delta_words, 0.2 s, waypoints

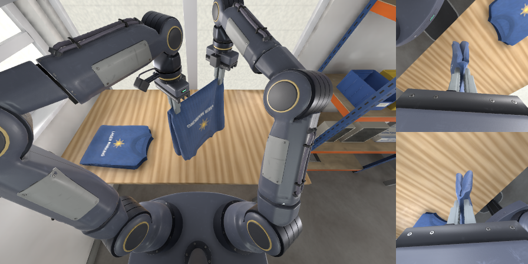R 84 342 504, 0 100 -1, 70 -1 -71, 8. L -78 343 343, -1 100 0, -70 0 71, 8. Base. Head 0 54. Camera 754, 0 81 58, 100 0 0

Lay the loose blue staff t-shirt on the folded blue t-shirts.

R left 2 cw 1 close 2 L left 1 cw 1 close 3 B501620500
